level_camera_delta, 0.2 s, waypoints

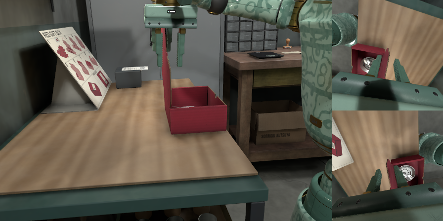R -19 96 925, -7 100 1, 99 7 9, 34. L 4 99 647, -5 100 -2, -100 -5 -8, 34. Base. Camera 1163, -1 32 95, 100 4 0

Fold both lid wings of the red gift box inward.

R500516500500500500500 L500517500501499500500
